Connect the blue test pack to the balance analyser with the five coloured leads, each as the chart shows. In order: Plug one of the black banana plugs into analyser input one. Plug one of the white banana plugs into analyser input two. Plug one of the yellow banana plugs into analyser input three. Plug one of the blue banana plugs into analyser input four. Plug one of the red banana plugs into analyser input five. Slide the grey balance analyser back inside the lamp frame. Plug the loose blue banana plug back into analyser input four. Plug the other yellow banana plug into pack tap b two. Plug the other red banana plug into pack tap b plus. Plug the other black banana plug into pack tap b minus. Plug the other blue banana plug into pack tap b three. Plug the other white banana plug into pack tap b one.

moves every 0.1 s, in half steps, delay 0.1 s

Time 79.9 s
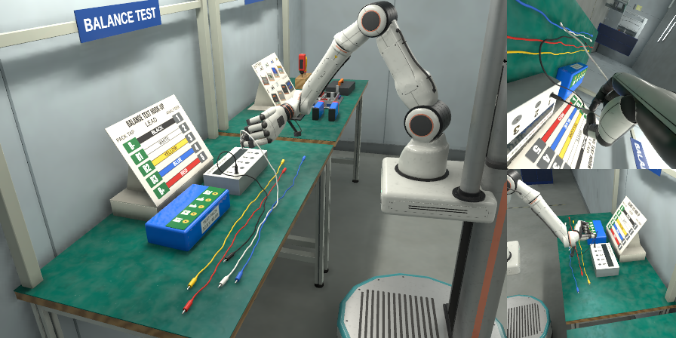C525 R480641623404526510490502401000t524553654i526577657m509564589r486561580l469559572e597542606

R492512538497522509500
R495512521499514504500
R499504508
hold
hold
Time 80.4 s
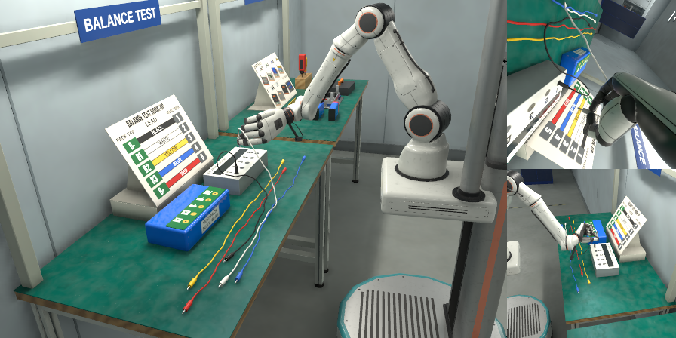C525 R478643629405523520479500402000t524553654i526577657m509564589r486561580l469559572e595543608

hold
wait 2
R504518499496500503500
R504540501494500503500
R505554503493500505500
R504556501491500506500
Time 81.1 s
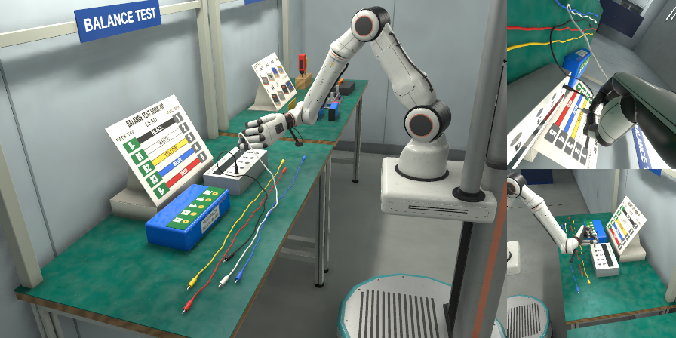C525 R479650630404521519479496402000t524553654i526577657m509564589r486561580l469559572e590548612

R506554499
R504542499498500502500
R504532501
R504524499
R504516499
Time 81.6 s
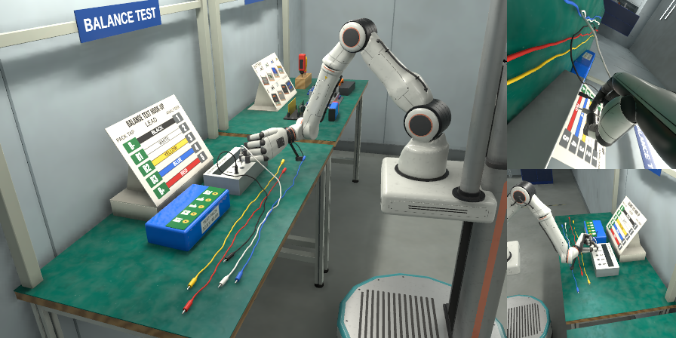C525 R479661630404520519480493402000t524553654i526577657m509564589r486561580l469559572e584555618

R502510500
R502508500
R502506498
hold
R502500500
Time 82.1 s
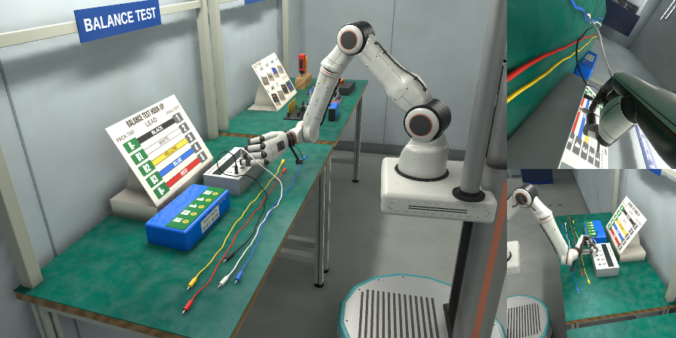C525 R479664629404520519480493402000t524553654i526577657m509564589r486561580l469559572e583557619

hold
hold
R500500502498500498500
R500504502
R502506500
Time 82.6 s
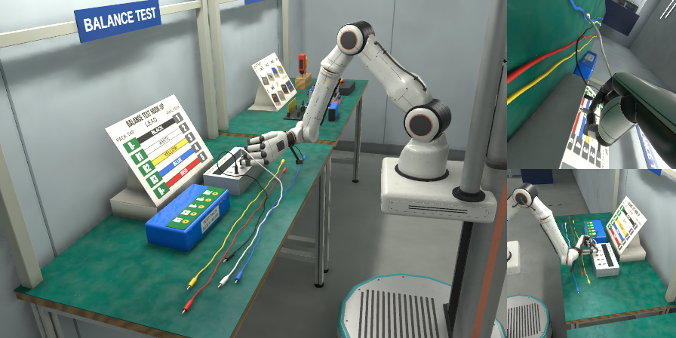C525 R479664630404521518479492402000t524553654i526577657m509564589r486561580l469559572e583557619

R502506500
hold
hold
hold
R502504500t502516492i503484491
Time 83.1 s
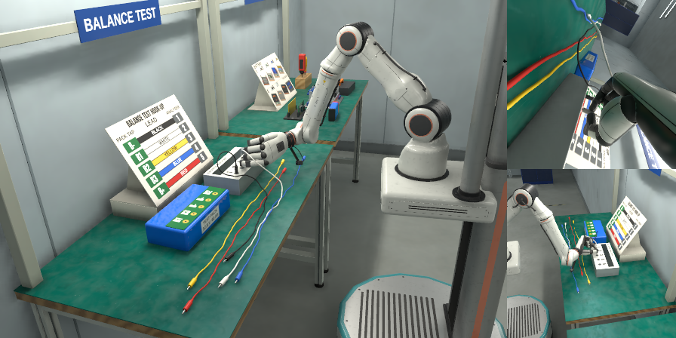C525 R479665630404521518479492402000t524553654i526577657m509564589r486561580l469559572e583558620

R502508502t503517491i504483490
R502508502t503516492
R502508502t503517492
R502510502
R502516502
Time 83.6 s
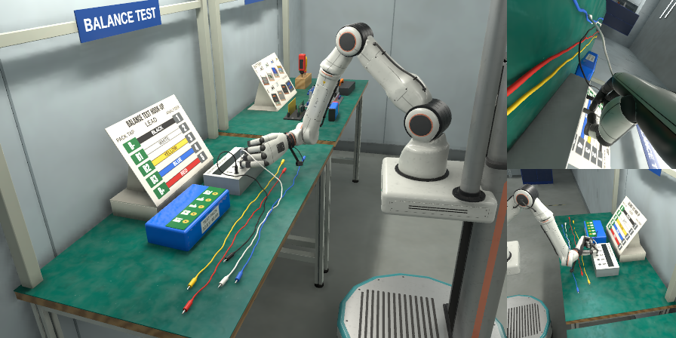C525 R479666630404521519479492402000t522554654i526578657m509564589r486561580l469559572e582558620

R503518504
R503518506
R502518502
R502520498
R501520496
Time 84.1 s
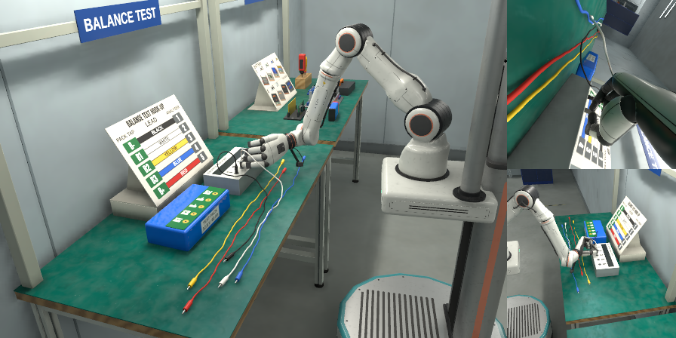C525 R480668630404521519479492402000t521555654i526579657m509564589r486561580l469559572e582560621

R500514498
R500514500
R500514502
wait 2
R504508499t506514493i504483490m500499502l500500501
R506502497t505505497i502493495m500498507r500500504l501498505
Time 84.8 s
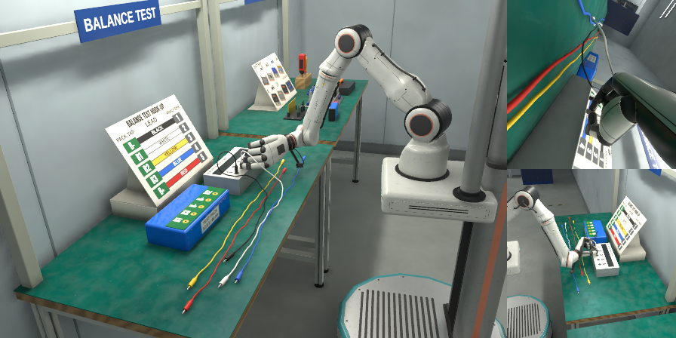C525 R479668630404521519479492402000t521555654i526579657m509564589r486561580l469559572e582560621

R504500497t504495500i500504498m499498513r500497512l501497510
R504498497t503492501i499508499m500499508r500498508l501498507
R504496497t502491501i499508500l500499503
R506492499t500495501i499505501m500500503r500500503l500500502
R519488495500498500500i500501500r500499504
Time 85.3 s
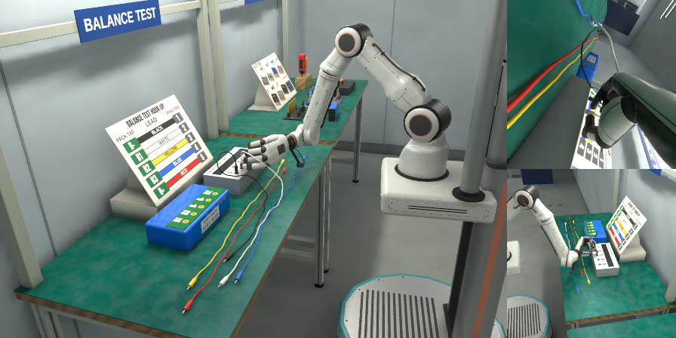C525 R480667630404521519479492402008t525546655i525587657m509562600r486558590l469556581e582559621

R536480486500496500500r500499504l501500502
R544476469500486500500m500500503l501500502
R539476455500476498500t500501500m500500503
R532482448497468496500l500499502
R527486443497462492500
